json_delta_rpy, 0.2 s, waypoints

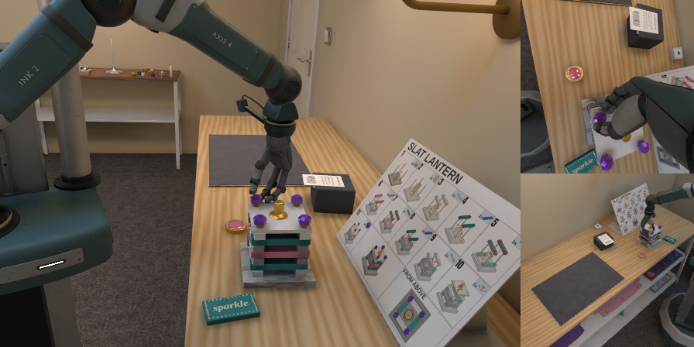R 66 521 159, 16 -58 -80, -22 77 -60, 29, tips 15 26 124, 21 69 125, 4 70 126. Base. Camera 766 121 545, -80 46 -39, 48 88 5

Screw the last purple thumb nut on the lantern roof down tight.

{"arm": {"position": {"x": 0.5, "y": -0.9, "z": -0.4}, "rotation": {"roll": -0.1, "pitch": 0.0, "yaw": 0.5}, "grip": 0.34, "thumb": {"thumb_x": 0.1, "thumb_y": -3.0, "thumb_z": 0.8}, "index": {"index_x": 0.0, "index_y": 1.6, "index_z": 0.0}, "middle": {"middle_x": 0.0, "middle_y": 1.4, "middle_z": 0.0}}}
